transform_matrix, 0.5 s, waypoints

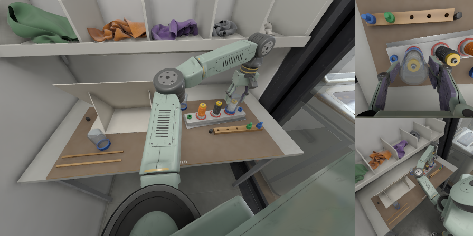R 550 -500 929, 0 0 -100, 37 93 0, 63. Base. Head -24 47. Camera 229 -32 1308, 62 -28 -73, -41 -91 0
matrix: -0.930 0.369 0.003 0.550 0.369 0.930 0.001 -0.500 -0.002 0.002 -1.000 0.929; gripper: 0.063
base: 0.000 0.000 0.000
head: -0.421 0.821

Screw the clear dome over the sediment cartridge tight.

matrix: -0.764 -0.646 -0.002 0.550 -0.646 0.764 0.001 -0.500 0.000 0.002 -1.000 0.929
